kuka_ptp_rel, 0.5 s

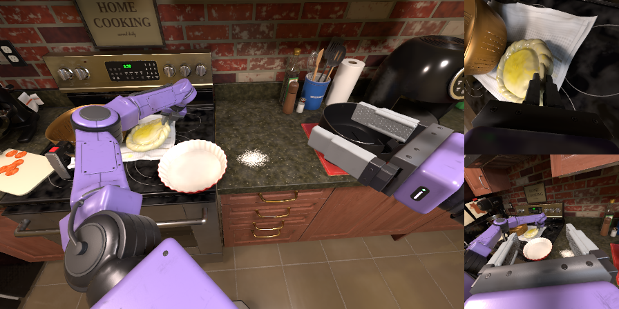R joints 125 51 87 130 88 11 29, 373 75 425, 25 97 -7, 97 -25 -1, 94. L joints 114 74 50 66 34 104 22, 440 731 79, -22 56 -80, 82 -34 -46, 13. Torso joints 785. Camera 111 55 587, 52 45 -72, 65 -76 0

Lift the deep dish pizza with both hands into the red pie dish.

R: PTP_REL {A1 0.22, A2 -0.10, A3 -0.11, A4 0.08, A5 -0.80, A6 -0.09, A7 0.98}
L: PTP_REL {A1 -2.39, A2 -11.05, A3 1.25, A4 -11.17, A5 4.53, A6 2.18, A7 -3.33}
L: GRIP(9.0)
